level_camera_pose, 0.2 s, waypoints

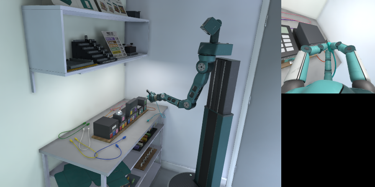R 111 646 1976, -29 23 93, 93 -16 33, 10, tips 0 -11 150, 13 8 152, -12 7 152. Base. Camera 1671, 1 30 95, 100 -4 0
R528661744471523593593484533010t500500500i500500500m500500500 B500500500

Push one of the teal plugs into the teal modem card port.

R528668744471523593593484533000t500500501i494496497m505497497
